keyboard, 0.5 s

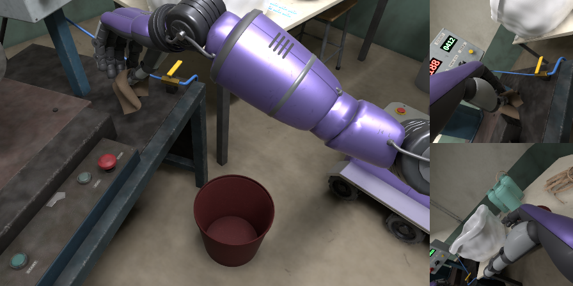R 503 321 1233, -91 19 -37, -35 11 93, 168, tips 26 -18 216, 37 182 218, 7 183 219, -22 184 213, -49 181 180. L -224 488 705, -47 88 7, 47 32 -82, 0, tips 27 -70 216, 37 -94 220, 7 -91 218, -22 -88 213, -49 -92 191. Camera 1208, 0 73 68, 100 0 0

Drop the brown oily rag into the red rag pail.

L> d19 r19 s7 i1 q1 thumb 0 -1 0 index 0 1 -1 middle 0 1 0
